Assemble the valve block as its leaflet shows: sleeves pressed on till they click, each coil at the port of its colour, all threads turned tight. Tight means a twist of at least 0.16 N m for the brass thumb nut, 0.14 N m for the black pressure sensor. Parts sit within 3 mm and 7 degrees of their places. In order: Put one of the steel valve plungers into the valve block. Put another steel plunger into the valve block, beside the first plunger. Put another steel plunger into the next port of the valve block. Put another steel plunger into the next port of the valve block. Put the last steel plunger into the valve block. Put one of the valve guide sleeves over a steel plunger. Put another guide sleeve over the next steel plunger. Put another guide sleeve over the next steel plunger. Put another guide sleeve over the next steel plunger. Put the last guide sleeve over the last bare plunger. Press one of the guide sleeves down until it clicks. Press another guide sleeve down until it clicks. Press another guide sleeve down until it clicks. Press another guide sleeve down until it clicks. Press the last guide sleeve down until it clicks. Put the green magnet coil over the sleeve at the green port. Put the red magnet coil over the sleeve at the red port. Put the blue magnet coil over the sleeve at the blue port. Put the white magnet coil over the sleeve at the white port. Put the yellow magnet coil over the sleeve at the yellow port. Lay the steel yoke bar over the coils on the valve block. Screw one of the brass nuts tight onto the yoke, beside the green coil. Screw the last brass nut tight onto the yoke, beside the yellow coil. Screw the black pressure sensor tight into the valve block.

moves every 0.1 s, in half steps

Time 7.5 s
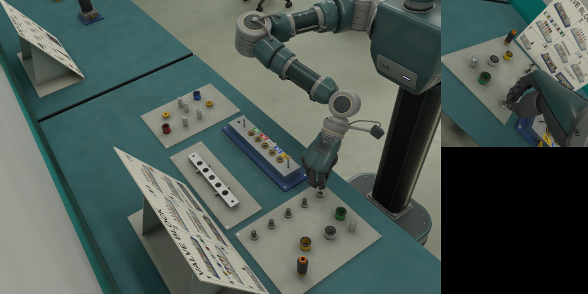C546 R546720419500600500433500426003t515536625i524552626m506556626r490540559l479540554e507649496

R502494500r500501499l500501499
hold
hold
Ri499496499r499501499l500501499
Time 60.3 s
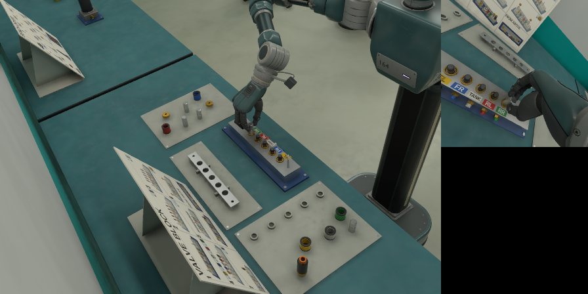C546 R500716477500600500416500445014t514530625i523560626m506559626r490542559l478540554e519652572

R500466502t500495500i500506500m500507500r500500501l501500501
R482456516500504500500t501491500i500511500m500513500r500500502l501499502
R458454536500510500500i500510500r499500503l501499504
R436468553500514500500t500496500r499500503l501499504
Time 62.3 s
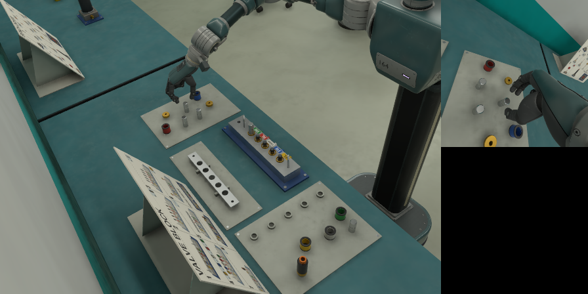C546 R444720521500600500401500485037t515521625i523572626m506573625r490540566l478539559e527654582

R502500498
hold
hold
R504510498t500504500i500497500m500498500
R504522498t500506500i500495500m500496500
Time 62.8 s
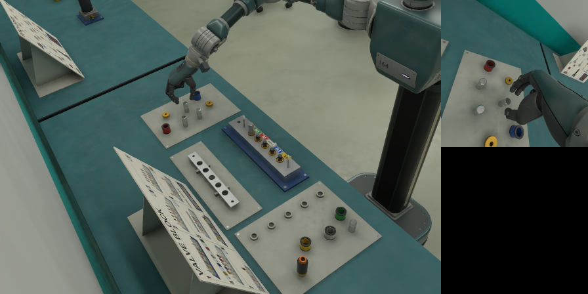C546 R444721521500600500401500485035t515522625i523572626m506572625r490540566l478539559e527654582

R504528498i500495500m500496500
R502522498t500505500i500494500m500496500
R502512500t500505500i500494500m500496500
R502504500t500505500i500494500m500496500
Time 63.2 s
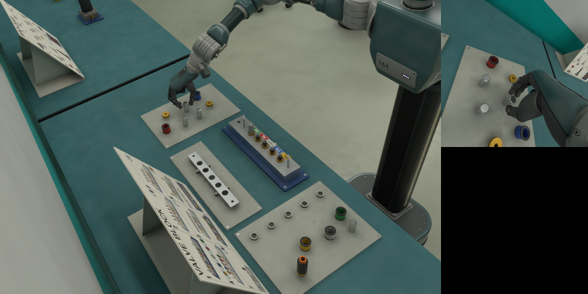C546 R444725521500600500401500485022t515529625i523564626m506567625r490540566l478539559e526655581

Rt500505500i500494500m500496500
Rt500505500i500494500m500496500
Rt500503500i500494500m500495501
Rt500500499i500499499m500495500
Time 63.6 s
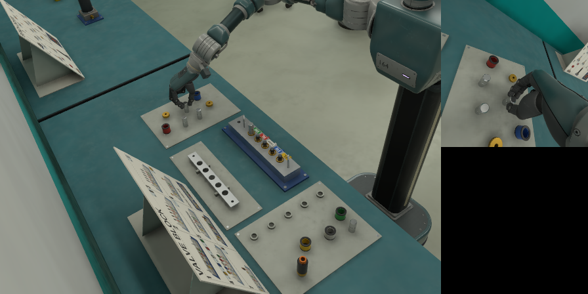C546 R444726521500600500401500485013t515532625i524559626m506562625r490540566l478539559e526655581

Rt500500499m500495500
Rm500494499
Rm500495500
Rt500502500m500499500
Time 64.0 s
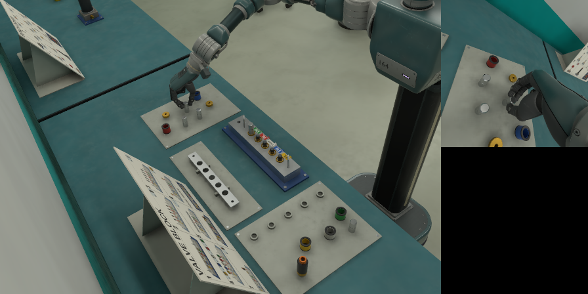C546 R444726521500600500401500485012t515531624i524559625m506556626r490540566l478539559e526655581

R504490498t501507498i499497499m500499498r500500499l501500499
R504480498t501509498m500498498r500500497l501500497
R502468500i499496499
R502464500t500505499i500497499r500500497l500500497
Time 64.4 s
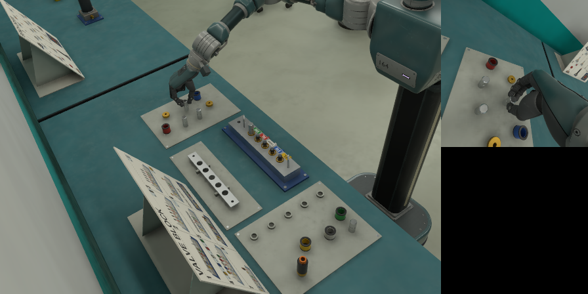C546 R445722521500600500401500485010t515533624i523559625m507557625r490540564l479539557e527655582

R502468500r500500497
R504478498l500501498
R504486498r500501498
hold
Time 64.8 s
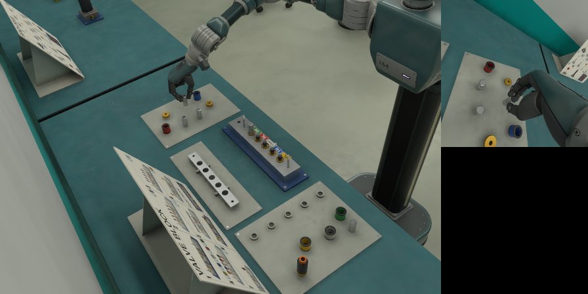C546 R445718521500600500401500485010t515532624i524559625m507557625r490540561l478540554e527654582

R502496500
hold
hold
hold
R504482498500498500500
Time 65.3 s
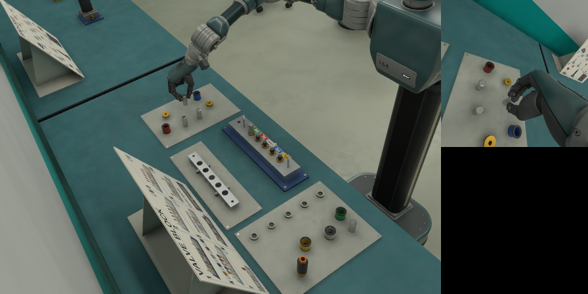C546 R444718521500600500401500485010t515532624i524559625m507557625r490541560l478540554e527654582

R510462494500494500500
R524444482500492500500
R540440466500490500500
R558446451500486500500
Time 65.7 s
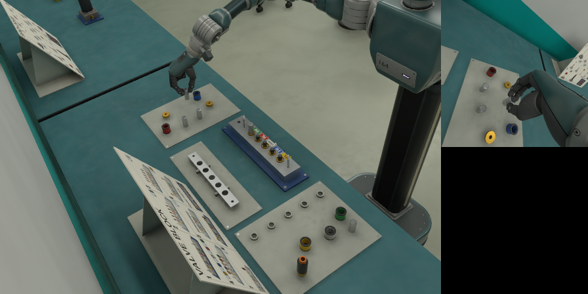C546 R449708517500600500402500480010t515532624i524559625m507557625r490541560l478540554e529653584

R571460441500484500500
R579476435500486500500
R581488433500486500500t500506498r500501499
R583496433500484498500t500507498i499497499l500500499
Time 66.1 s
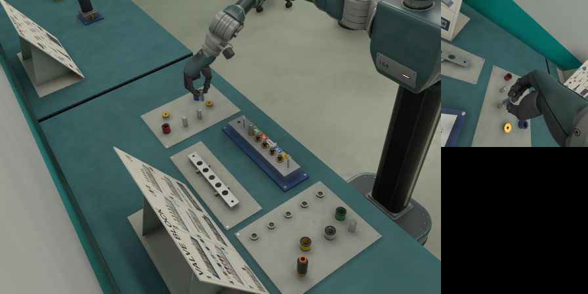C546 R464702504499600500405499470010t515532624i524559625m507557625r490541560l478540554e529652584

R581498433500484498500i499496499r500501498
R581498431500486500500l500501499e484494484
R583498433500486500500t500506498i500497499
R583500433500484500500t500507498
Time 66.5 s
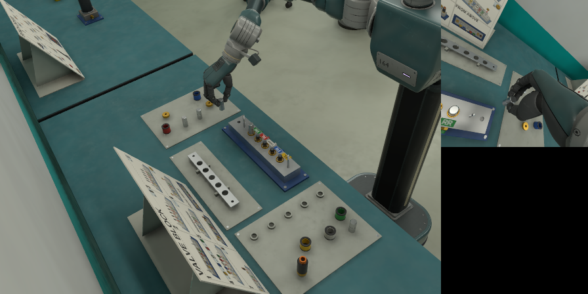C546 R481702490499600500408500460010t515533624i524558625m507557625r490542558l478541553e525651580

R581502433500484498500i499496499
R581502433500486500500m499497499l501500499
R579506433500486500500r500501499
R571512441500488500500t501506499i499497499
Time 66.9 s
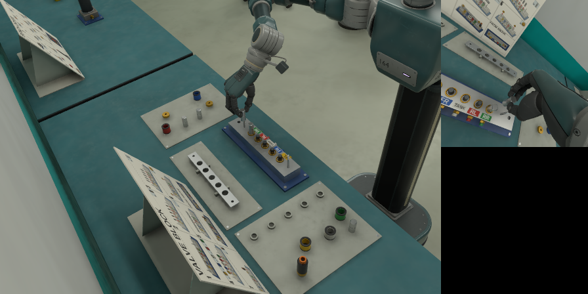C546 R497703476499600500413500450010t514533624i524558625m506557625r490542558l479541552e518652572

R558518453500490498500t501505499
R538522470500492498500m500498499r500499501l500500501e482494476
R520524486i500497499l500499502e492492488
R508516496500498500500r500499502
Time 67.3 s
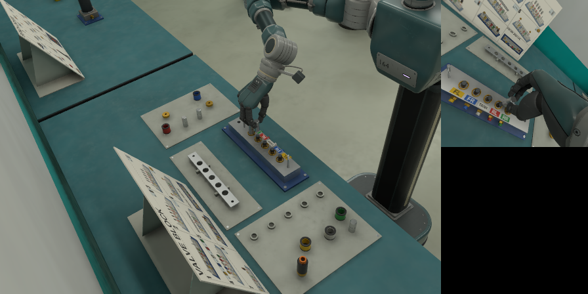C546 R505707469500600500416500446010t515532624i524559625m506556625r490542558l479541553e514652565

R504510498
R502504498
hold
hold
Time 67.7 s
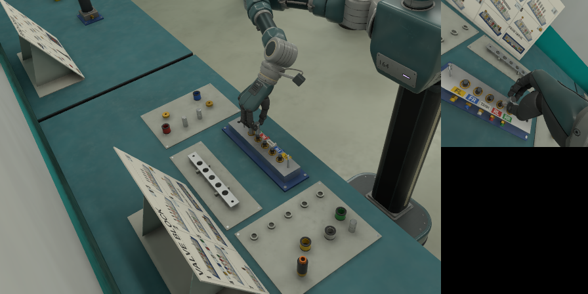C546 R505709469500600500416501445010t515532624i524558625m506556625r490541560l479540554e514653565

hold
R502506500
R502514500
R502516500500500502500
R504514498
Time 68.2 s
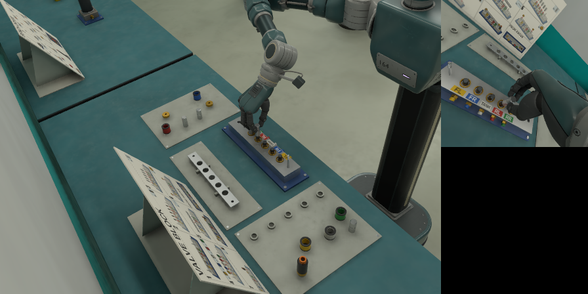C546 R505711469500600500416500445010t515532624i524558625m506556625r490541560l479540554e514654565

R504516498
R504518500
R502514500
R502510500
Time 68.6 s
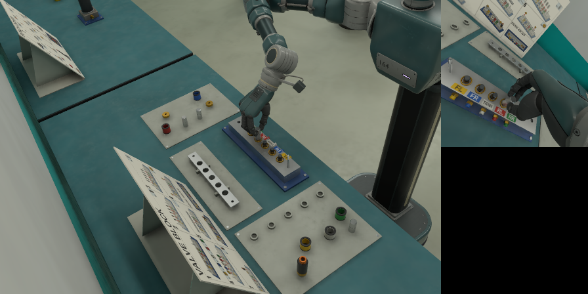C546 R505715469500600500416500445010t515532624i524558625m506556625r490541560l479540554e514655564

R502508500
R502506502
R502504502
hold
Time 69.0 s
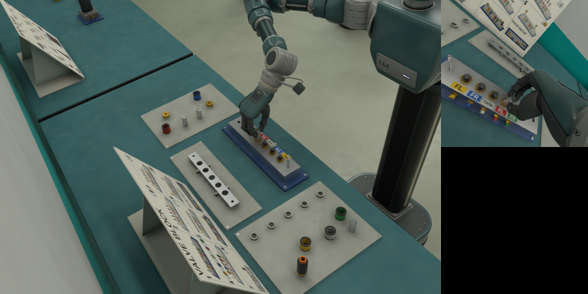C546 R505716470500600500416500445010t515532624i524558625m506556625r490541560l479540554e514656565

hold
hold
Rt500503500i500498500m500499500
R502498498t501500500i500500501m500500501
Rt500499500i500501500m500501500
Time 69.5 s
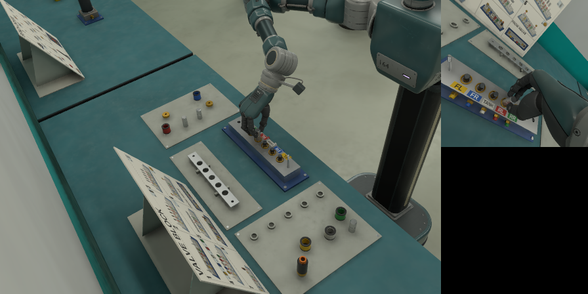C546 R505716469500600500416500445011t515532625i524559626m506557626r490541560l479540554e514656565

R504496498t500498499i500502499m500502499
R504486500t500498499i500503499m500503499
R500470502t500497500i500503500m500503500
R484460516500504500500t500492500i500509500m500510500r500500502l500500502
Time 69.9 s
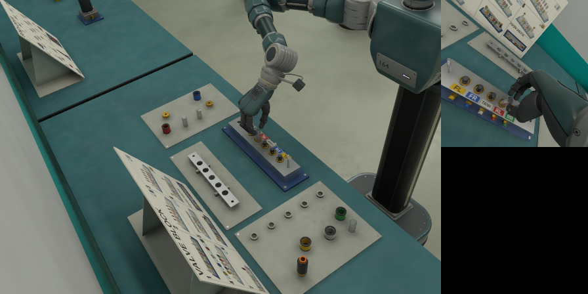C546 R505712470500600500416500445018t515529624i524562625m506560625r490541560l479540554e514655565

R466458530500506500500t500491500i500511500m500513500r500500503l500498503
R446468548500510500500t500494500r500500503
R433480559500514500500l501499503
R425490565500516500500r500500502
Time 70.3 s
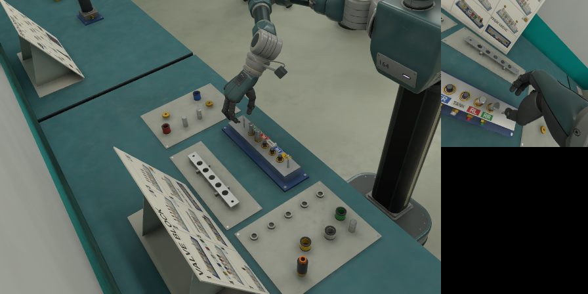C546 R492707481500600500412500453036t515521624i524572625m506572625r490541563l479538558e520653574

R425494563500514500500
R425498563500514500500r500500502l500501501
R425500563500514502500
R425502565500516502500r500499501
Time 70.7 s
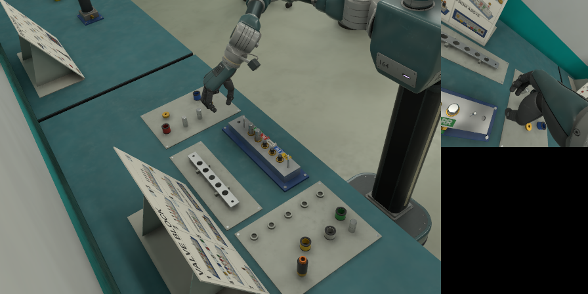C546 R476707494500600500408500462037t515521624i524573625m506572625r490541565l479539559e526653581

R425506563500516502500
R427516561500516500500r500499501
R433526557500514500500
R448536548500512502500
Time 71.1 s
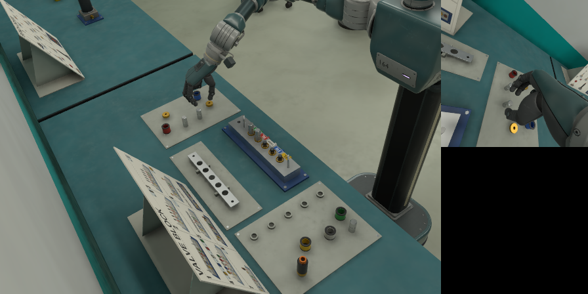C546 R461711507501600500404501472036t515521624i524573625m506572625r491540566l479539559e529653584

R464542534502510502500
R482540518502508500500
R494532506500506500500
R500520500
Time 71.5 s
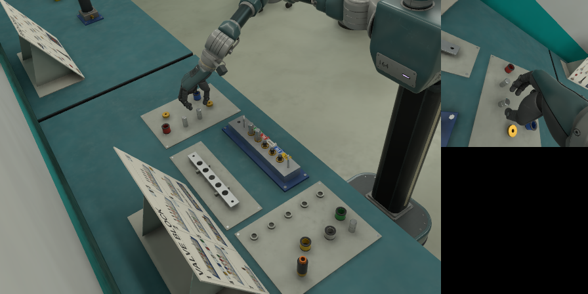C546 R457719510501600500403501477037t515521624i524573625m506572625r491540566l479539559e528655583

R502510500e498496500
Re498494500
R502500498500500502500
R504500498
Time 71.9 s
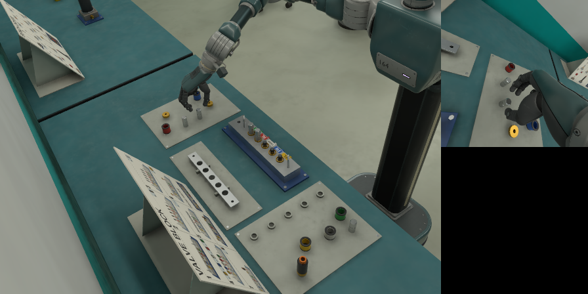C546 R457720510500600500403500477037t515521624i524573625m506572625r491540566l479539559e528654583

hold
Rt500502500i499498500m500498500
R502508500t500505500i499496500m500496500
R502520500i500496500
